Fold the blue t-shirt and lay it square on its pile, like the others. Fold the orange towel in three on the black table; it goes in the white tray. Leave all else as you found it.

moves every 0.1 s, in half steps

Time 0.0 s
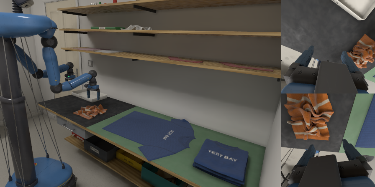C518 R393647654500600500594500467094e329611612 L314643733500600500594500467094e257598678

hold
B500499500
B499497500
B498495499
B497492498
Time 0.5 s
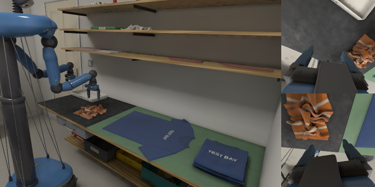C518 R394647654500600500594500466094e330611611 L314643732500600500594500467094e258598677

B497488498
B496485498
B495483497
B494481497
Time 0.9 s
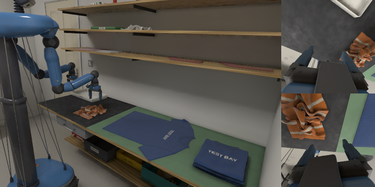C518 R398647649500600500594500466094e335611607 L320643729500600500594500466094e264598674

B494479497
B493476496
B492474495
B491471495
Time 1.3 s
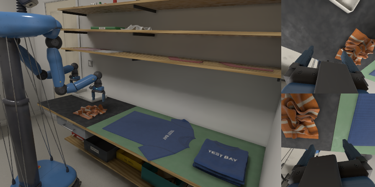C518 R407647642500600500594500465094e344611599 L329643722500600500594500465094e273598667

B491469495
B490467495
B489465494
B489462494
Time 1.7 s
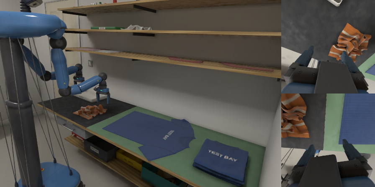C518 R422647629500600500593500463094e356611589 L346643710500600500593500463094e287598658

B489461493
B488459493
B487458493
B487456493
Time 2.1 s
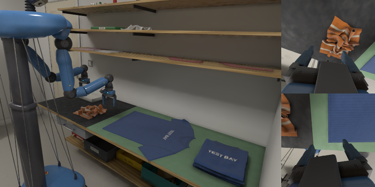C518 R435647616500600500592500461094e371611576 L361643699500600500592500461094e303598646

B486455493
B486454492
B486453492
B486452492
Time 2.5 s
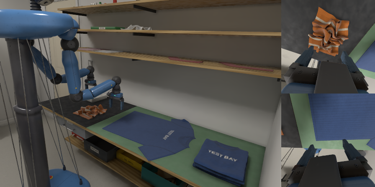C518 R455647597500600501591500459094e388611560 L383643682500600500591500459094e322598632

B485451492
B485451492
B485450492
B485450492
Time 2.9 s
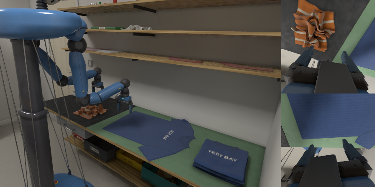C518 R473647579500600500590500457094e405611544 L403643665500600500590500457094e341598617

B485450491
B485450491
B485450492
B485450492
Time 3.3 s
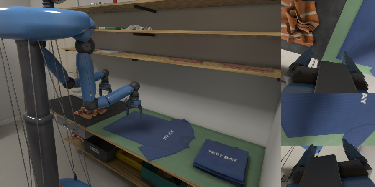C518 R489647561500600501589500454094e422611526 L421643650500600500589500454094e360598601

B485451492
B485451492
B486452492
B486453492
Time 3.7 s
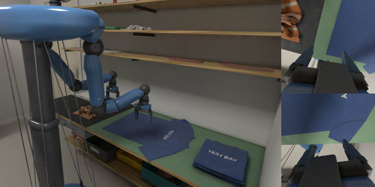C518 R509647540500600501588500452094e438611508 L443643630500600500588500452094e378598585

B486455492
B487456493
B487457493
B487458493
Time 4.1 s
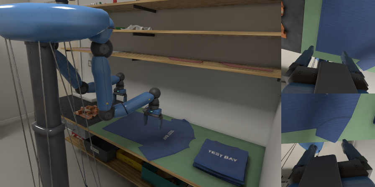C518 R524647522500600501587500450094e453611492 L460643613500600500587500450094e394598570

B488460493
B489462494
B489463494
B490465494
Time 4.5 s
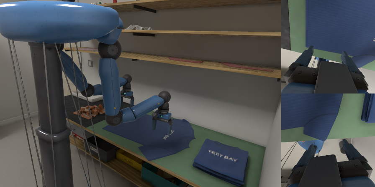C518 R537647506500600501586500448094e465611477 L475643599500600500586500448094e408598557

B490468495
B491470495
B492472495
B493474496
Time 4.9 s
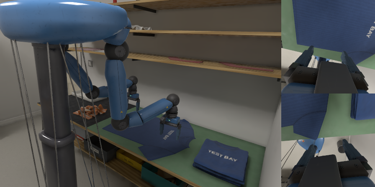C518 R545647494500600501585500447094e475611466 L485643588500600500585500447094e419598546

B493477496
B494479496
B494482497
B495485498
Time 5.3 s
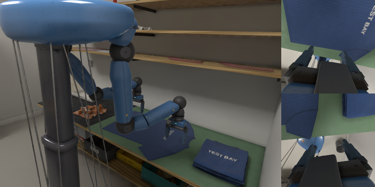C518 R553647484500600501584500446094e481611457 L494643579500600500584500446094e426598538

B496487498
B497490498
B498493499
B499495499
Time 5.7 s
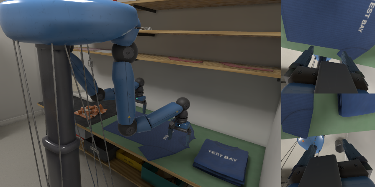C518 R556647479500600501584500445094e484611453 L498643574500600500584500445094e430598535

hold
hold
hold
hold
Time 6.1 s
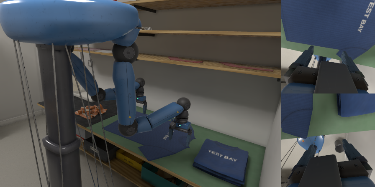C518 R557647479500600501584500445094e484611453 L498643574500600500584500445094e430598534

hold
hold
hold
R503498507500494500500 L492500506500506500500
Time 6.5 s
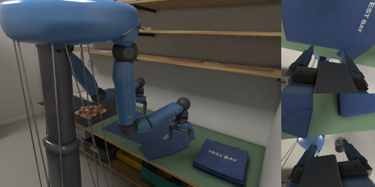C518 R557647479500600500584500445094e484611453 L498643574500600500584500445094e430598534

R505496517500486500496 L482498514500514500496
R506496524500482500500 L477498518500518500500
R506498524500480500493 L474498520500520500493
R508496525500476500500 L472498521500524500500
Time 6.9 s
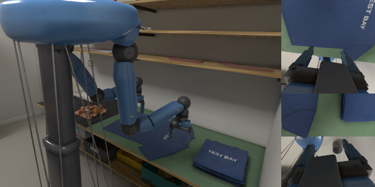C518 R558647484500600500590500457094e487611454 L494643578500600500576500435089e428599535

R510496528500476500500 L471498523500524500496
R511496530500474500497 L469498524500526500500
R511496532500472500494 L467498525500528500496
R510494533500472500500 L466498527500528500500
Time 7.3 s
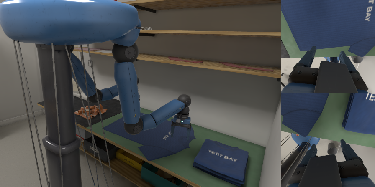C518 R561646490500600500597500476081e492610457 L487643583500600500561500421081e424601536

R510494533500472500497 L466498527501526502500
R511494532502472499500 L465498526501526502500
R511496532502472499497 L465498526500528500494
R510496533500474500500 L465498526500528500500
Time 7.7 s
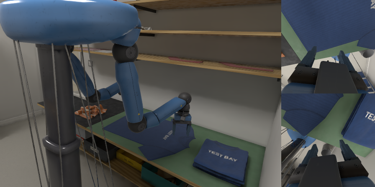C518 R563645498500600500600500498075e496610460 L479642589500600500543500410075e420601538

R511494532500474500497 L466496527500528500497
R511494532500472500500 L466496527500528500500
R510496533500472500497 L468498527500528500497
R510496533500472500500 L467498525500528500500
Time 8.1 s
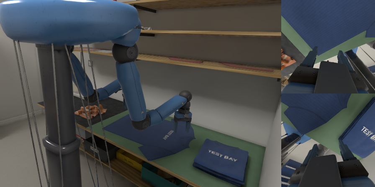C518 R565644505500600500598500519069e500608464 L472642595500600500522500402069e417602539

R511494532500472500497 L465498526500526500497
R511494532500472500500 L465498526501526502500
R510494533500472500497 L466498527501528502497
R511496530500472500500 L466498527500528500500
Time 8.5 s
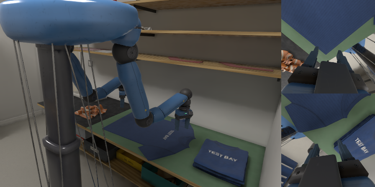C518 R568643512500600500593500538063e505606469 L465641600500600500504500400063e415602541

R511494532502472499497 L467498525500528500497
R510494533502472499500 L467498525502528499500
R511494532500474500497 L465498526502528499497
R511496532500474500500 L465498526500528500500
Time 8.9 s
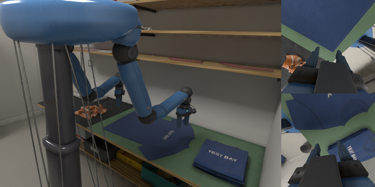C518 R570642519500600500582500557057e509604473 L457641606500600500481500402057e412602543

R510496533500472500497 L466498527500526500500
R509496531500474500500 L468498527500526500500
R510494528500476500500 L471496523501526502495
R509494527500476500500 L472496521501522502500
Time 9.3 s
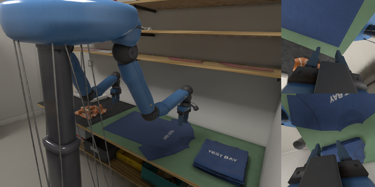C518 R573641527500600500567500574054e512601478 L449641613500600500459500409052e410602546

R508496523500478500496 L476498519500520500500
R507496521502482499500 L477498516500518500500
R505496517502486499500 L479498513500516500500
R504498509500492500500 L488500507
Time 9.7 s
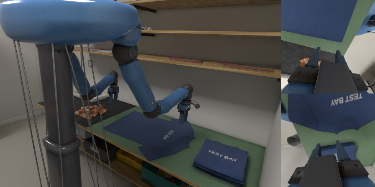C518 R574640532500600500556500583050e515599481 L444640617500600500446500416052e409601548

hold
hold
hold
R499502498 L500502500
R498510501e500512500 L500510500e500512500
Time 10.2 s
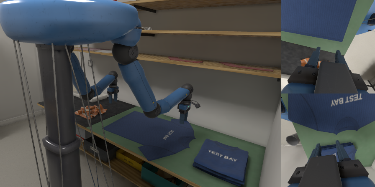C518 R574640532500600500555500584050e515599481 L444641617500600500446500416052e408601548

R498524501e500524500 L500522500e500524500
R500534500e500534500 L500532500e500536500
R500542500e500540500 L500542500e499540498
R500552500e499542498 L500552500e498542496
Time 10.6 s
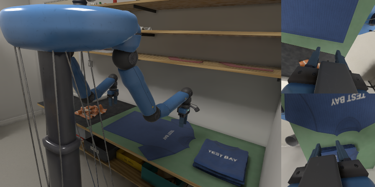C518 R574648532500600500555500584050e515606481 L443648617500600500446500416052e408608548

R500546500e499540498 L500546500e499540498
R500538500e500540500 L500538500e500540500
R500536500e500540500 L500538500e500540500
R499540498e500540500 L500540500e499540498
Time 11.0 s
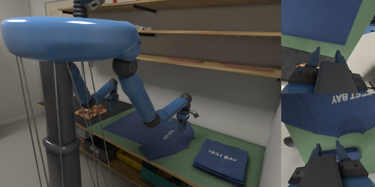C518 R574658532500600500555500584050e515615481 L444658617500600500446500416052e408617547

R500536500e500540500 L500536500e500540500
R500540500e500540500 L499540498e499542498
R500538500e500540500 L500538500e500540500
R499538498e500540500 L500536500e500540500
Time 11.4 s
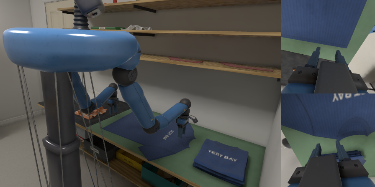C518 R574667532500600500555500584050e515624481 L444667617500600500446500416052e408626547

R500540500e500540500 L500538500e500540500
R500542500e500540500 L499542498e499540498
R500538500e500538500 L500540500e499540498
R500536500e500540500 L500538500e500540500
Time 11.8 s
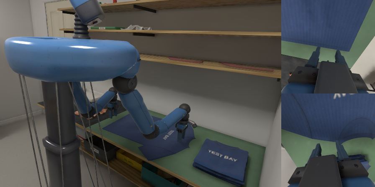C518 R574675532500600500555500584050e515633481 L443675617500600500446500416052e408635547

R500536500e500540500 L500536500e500540500
R500532500e501540502 L500532500e500540500
R500522500e503534501 L500522500e501534502
R499510498e501518502 L500510500e501520502
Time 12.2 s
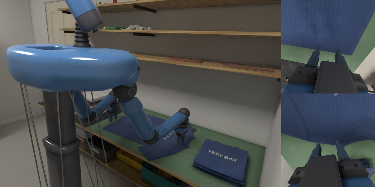C518 R574683532500600500555500584050e515642481 L444683617500600500446500416052e408644548

R499502498
hold
hold
hold
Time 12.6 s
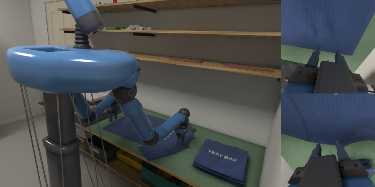C518 R574683532500600500555500584050e515642481 L444683617500600500446500416052e409644548

R500508500 L497510499
R500516500500498500500 L497518499
R500520500 L498520501500502500500
R500522500 L498520501
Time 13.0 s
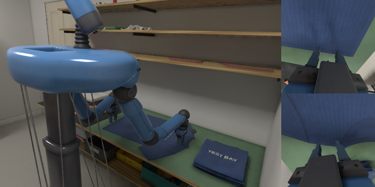C518 R574686532500600500554500584050e515642481 L443686617500600500445500416052e408645547

R500522500 L498522501
R500520500 L498522501
R500520500 L498520501
R500518500 L498516501
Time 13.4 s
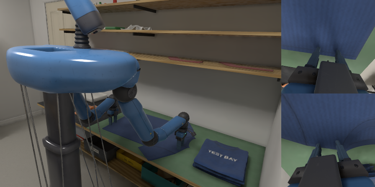C518 R574691532500600500554500584050e514643481 L443691617500600500445500416052e408645547

L500508500
L499502498
L499500498500500500497
R500500500
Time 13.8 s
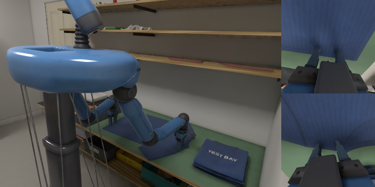C518 R574692532500600500554500584050e514643481 L443693617500600500445500416052e407645546

hold
hold
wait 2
R500504500 L500504500
R500508500 L500508500
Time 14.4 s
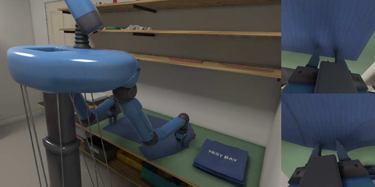C518 R575693532500600500554500584050e514643481 L443693617500600500445500416049e407645546

L500506500
hold
hold
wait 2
R500506500 L500506500
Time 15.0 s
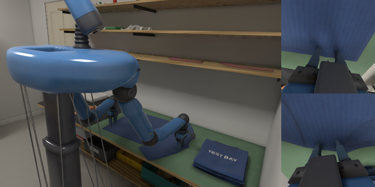C518 R575693532500600500554500584050e514643481 L443693617500600500445500416049e407645546

R500508500 L500510500
hold
hold
R500506500498500501493 L500508500500500500495
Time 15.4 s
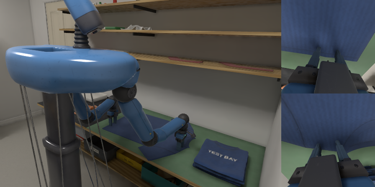C518 R575693532500600500554499584050e514643481 L443693617500600500445500416049e407645546

R500506500498500501490 L500506500500500500490
L500506500500500500490
L500506500500500500490
hold
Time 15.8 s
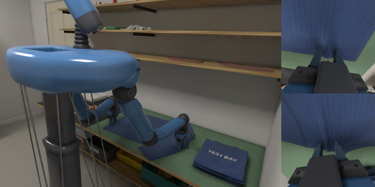C518 R575693532500600500554500584040e514643481 L443693617500600500445500416039e407645546

hold
hold
R499504498500500500494 L500506500500500500496
hold
hold
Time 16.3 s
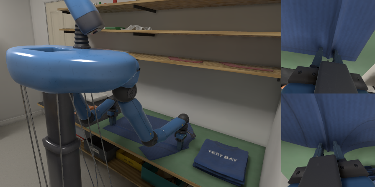C518 R575693532500600501554499584034e514643480 L443693617500600501445501416035e407645546

R500506500498500501496 L500506500498500501495
hold
L500506500500500500500
R500504500500500500495 L500506500500500500495
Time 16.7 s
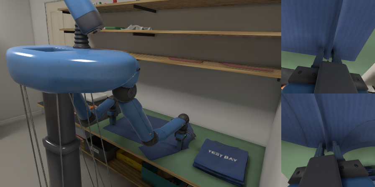C518 R575693532500600500554500584031e514643481 L443693617500600500445500416031e408645546

hold
hold
R500506500498500501495 L500506500500500500495
hold
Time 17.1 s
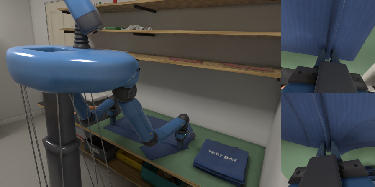C518 R575693532500600501554499584022e514643481 L443693617500600500445500416022e408645546

hold
R500506500500500500495 L500506500500500500495
hold
hold
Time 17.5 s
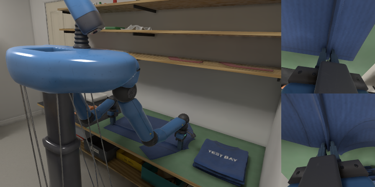C518 R575693532500600501554499584017e514643480 L443693617500600501445500416017e407645546

R499506498498500501495 L499506498500500500495
hold
hold
R500506500500500500496 L500506500498500501496
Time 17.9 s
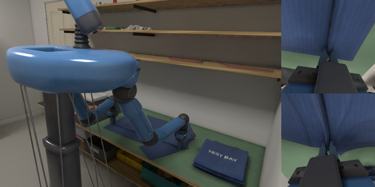C518 R575693532500600500554500584013e514643481 L443693617500600501445501416013e407645546

hold
R499506498498500501500
R498506501498500501497 L500506500500500500497
hold
